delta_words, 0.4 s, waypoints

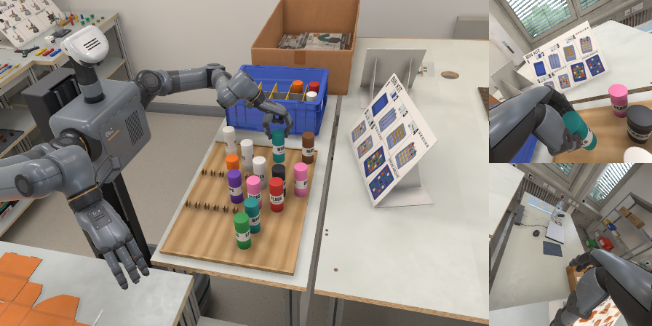R -303 667 531, 0 100 1, 63 1 -77, 96, tips 17 -13 122, 29 106 123, 6 107 125, -18 107 121. L 50 823 1151, 3 98 -17, -98 0 -18, 37, tips 17 -19 123, 26 -72 125, 6 -72 125, -13 -40 61. Camera 1895, -5 63 77, 100 8 0

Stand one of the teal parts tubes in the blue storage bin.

R right 0t500500500 L right 9 up 99 away 41 tipaway 0 close 15t502481496i499510498m500509497r500499497
